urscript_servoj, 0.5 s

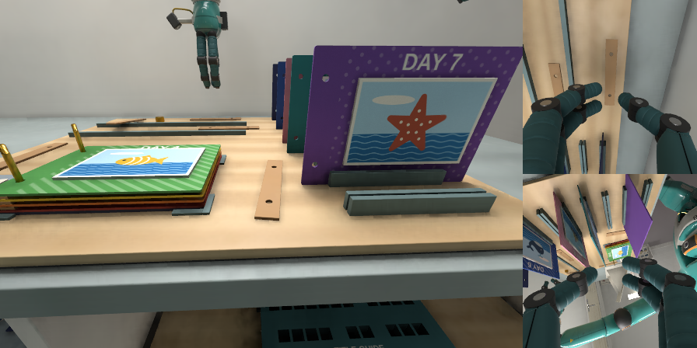R joints 115 74 -69 81 -35 87 30, 521 -147 992, -29 69 -66, -96 -21 20, 28, tips 0 -23 145, 12 22 146, -12 22 147. L joints 128 48 -101 37 -65 89 30, 697 261 883, 0 -1 -100, 97 26 0, 18, tips 0 18 146, 12 -17 147, -12 -17 147. Torso joints 344. Base. Head 13 25. Camera 180 21 898, 88 21 -42, 23 -97 0
servoj([2.0076, 1.2951, -1.2111, 1.4182, -0.6072, 1.5235, 0.5209]) # right
rq_move(199) # right
set_thumb([0.000, -0.023, 0.145]) # right
set_index([0.012, 0.022, 0.146]) # right
set_middle([-0.012, 0.022, 0.147]) # right
servoj([2.2356, 0.8300, -1.7668, 0.6511, -1.1366, 1.5462, 0.5199]) # left
rq_move(218) # left
set_thumb([0.000, 0.018, 0.146]) # left
set_index([0.012, -0.017, 0.147]) # left
set_middle([-0.012, -0.017, 0.147]) # left
set_torso([0.344])
set_base([0.000, 0.000, 0.0000])
set_head([0.2321, 0.4341])

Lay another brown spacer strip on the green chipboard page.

servoj([1.9500, 1.3202, -1.2235, 1.5019, -0.6994, 1.3917, 0.3243]) # right
rq_move(198) # right
set_thumb([0.000, -0.024, 0.145]) # right
servoj([2.2343, 0.8234, -1.7716, 0.6394, -1.1421, 1.5414, 0.5339]) # left
set_thumb([0.000, 0.019, 0.146]) # left
set_base([0.000, 0.000, 0.0001])
